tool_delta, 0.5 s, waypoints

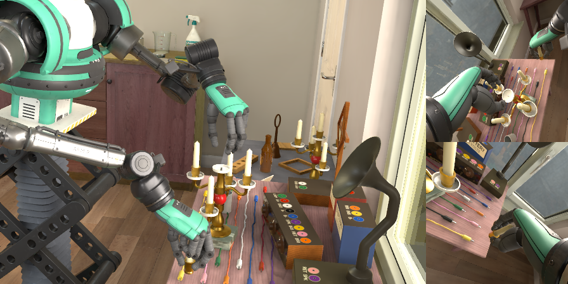R -15 561 917, 0 100 0, 99 -1 -14, 13, tips 16 34 124, 24 61 126, 6 62 125, -10 42 57, -22 42 51. L 46 395 1143, 2 100 -2, -65 3 76, 39, tips 15 -19 124, 24 -74 125, 6 -74 126, -10 -40 66, -21 -39 59. Base. Camera 703, 2 32 95, 100 -6 0

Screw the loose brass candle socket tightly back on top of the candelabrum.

R534497418500500471488t500513496i499493498m500494498r500500500l500500500 L465564490523499498483t500493500i500510500m500512500r500500499l500500500 B500500500
